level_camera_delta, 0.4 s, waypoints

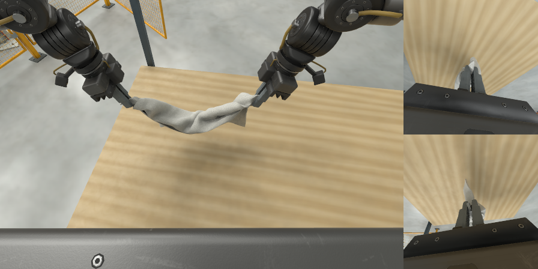R 155 423 376, -32 95 -1, 1 0 -100, 7. L -208 424 373, 32 95 1, -1 0 100, 5. Base. Head 0 58. Camera 676, 0 85 53, 100 0 0

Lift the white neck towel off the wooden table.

R509494499500500502501 L493494500500500498495 B500500500
